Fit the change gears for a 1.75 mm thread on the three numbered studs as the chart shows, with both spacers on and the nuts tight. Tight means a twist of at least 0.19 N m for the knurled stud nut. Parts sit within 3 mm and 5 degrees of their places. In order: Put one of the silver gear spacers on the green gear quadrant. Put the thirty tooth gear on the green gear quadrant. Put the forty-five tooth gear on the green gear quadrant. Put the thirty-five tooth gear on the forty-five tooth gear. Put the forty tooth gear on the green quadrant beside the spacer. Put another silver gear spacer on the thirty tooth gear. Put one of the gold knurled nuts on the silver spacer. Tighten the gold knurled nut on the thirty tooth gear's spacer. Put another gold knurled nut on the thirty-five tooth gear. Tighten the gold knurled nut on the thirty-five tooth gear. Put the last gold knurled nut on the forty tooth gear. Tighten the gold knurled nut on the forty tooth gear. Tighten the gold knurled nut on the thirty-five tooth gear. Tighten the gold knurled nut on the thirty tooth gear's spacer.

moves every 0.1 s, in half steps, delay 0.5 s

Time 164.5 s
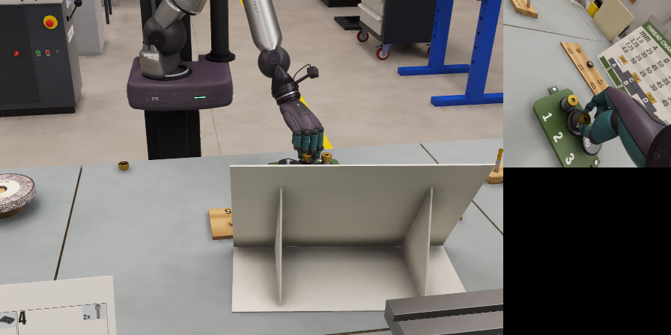C527 R534660571500600500560499420009t513529624i517563625m507545569r490542562l479541556e491536635

Rt487504500i512497500
Rt486507500i513494500
Rt492508500i508492500
Rt501511499i500490498
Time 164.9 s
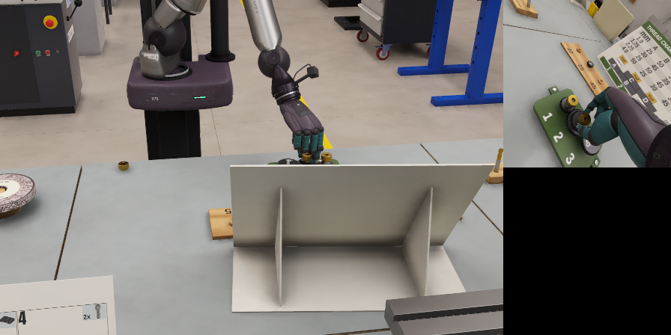C527 R535660571500600500560499420015t515526624i516567625m507545569r490542562l479541556e491536635

Rt509514498i494486496
Rt512514497i493485495
Rt512508499i494489496
Ri494489496
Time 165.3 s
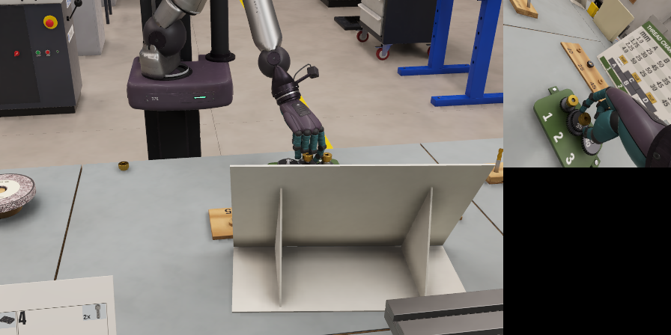C527 R535660571500600500560499420010t501529624i529563625m507545569r490542562l479541556e491536635

Rt512508498i493489495
Rt512510497i493488495
Rt513511496
Rt512513495i494487494
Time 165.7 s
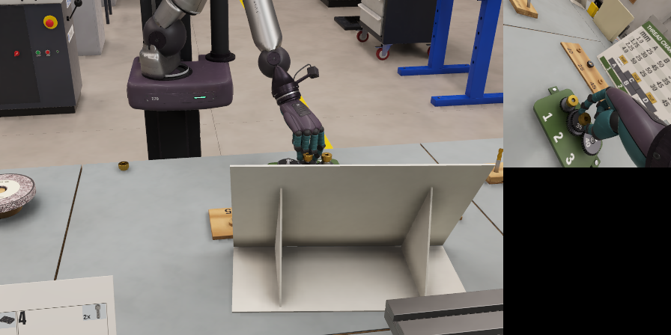C527 R535660571500600500560499420000t502536623i529558625m507545569r490542562l479541556e491536635

Rt511514495
Rt510515495i496486495
hold
Rt502499500i498502500
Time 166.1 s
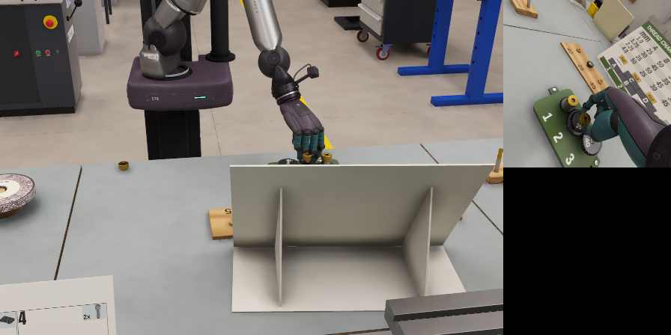C527 R535660571500600499560499420006t507532624i524561625m507545569r490542562l479541556e491536635

Rt500496500i499505500
Rt499495500i501505500
Rt495498500i505502500
Rt489502500i511498500
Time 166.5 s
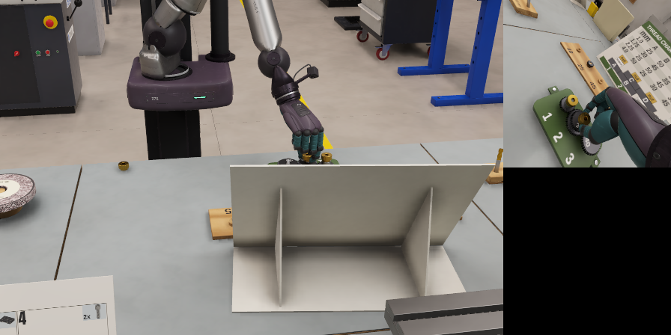C527 R534660571500600500560499420009t514529624i517563625m507545569r490542562l479541556e491536635

Rt485506500i513494500
Rt489508499i510493499
Rt497509499i503491499
Rt507512498i496488497
